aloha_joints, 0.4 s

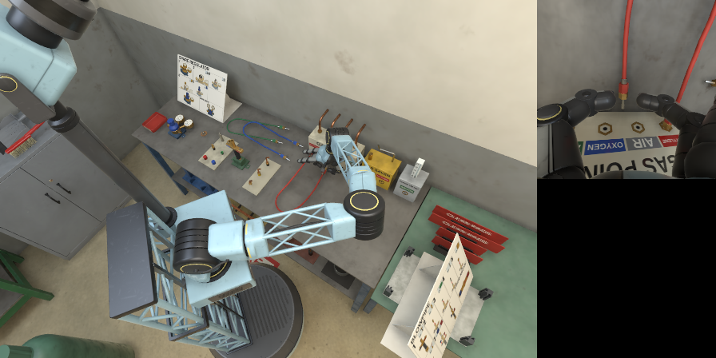R joints 15 90 70 94 -81 62 -57, 640 371 70, -13 16 -98, -65 73 21, 26, tips 0 -26 158, 30 124 157, 0 24 160, -30 125 157. Torso joints 675. Base. Camera 278 -404 1344, 6 55 -84, 94 -32 -15
[0.259, 1.567, 1.215, 1.638, -1.409, 1.089, -0.993, 0.17, 0.000, -0.026, 0.158, 0.030, 0.124, 0.157, 0.000, 0.024, 0.160, -0.030, 0.125, 0.157, 0.675, 0.000, 0.000, 0.000]

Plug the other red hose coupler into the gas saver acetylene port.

[0.220, 1.631, 1.173, 1.585, -1.445, 1.062, -0.994, 0.17, 0.000, -0.027, 0.158, 0.030, 0.124, 0.157, 0.000, 0.023, 0.161, -0.030, 0.125, 0.157, 0.676, 0.000, 0.000, 0.000]
